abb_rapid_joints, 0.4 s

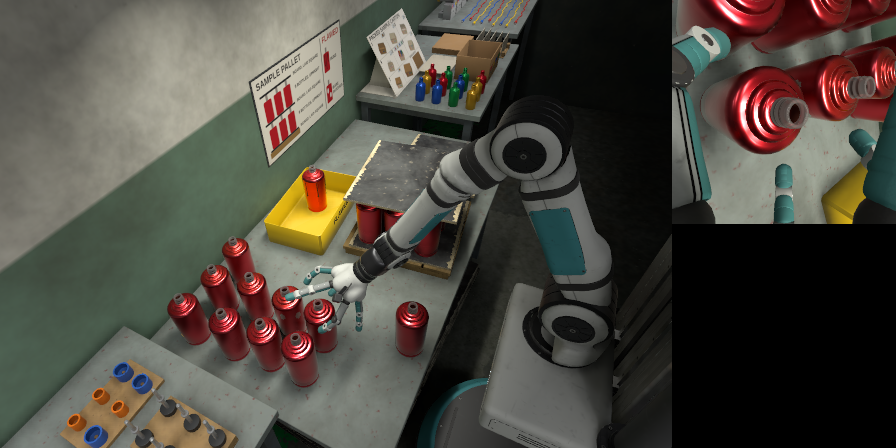R joints 2 20 133 118 27 -55, 586 81 175, 60 37 -70, 52 -85 0, 124, tips 0 -72 147, 113 -37 129, 41 56 147, -41 56 147, -112 -37 129. Torso joints 590. Base. Camera 209 583 1040, 38 -62 -69, -89 -46 -8
MoveAbsJ [2.2,19.8,133.3,117.5,26.7,-55.3], vmax, fine, tool0;
g_MoveTo 124.3;
Set_thumb [0.0,-71.7,147.3];
Set_index [112.9,-36.6,128.9];
Set_middle [41.0,56.4,147.1];
Set_ring [-40.7,55.7,146.9];
Set_little [-112.5,-36.5,129.2];
Set_torso [590.2];
Set_base [0.0,0.0,0.0];

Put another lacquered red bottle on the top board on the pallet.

MoveAbsJ [2.1,28.1,132.4,129.1,30.7,-68.4], vmax, fine, tool0;
g_MoveTo 95.9;
Set_thumb [0.0,-60.5,147.2];
Set_index [113.0,-36.5,128.9];
Set_middle [30.4,42.3,147.0];
Set_ring [-29.5,41.5,146.9];
Set_little [-112.8,-36.0,129.6];
Set_base [-0.2,-0.2,0.0];
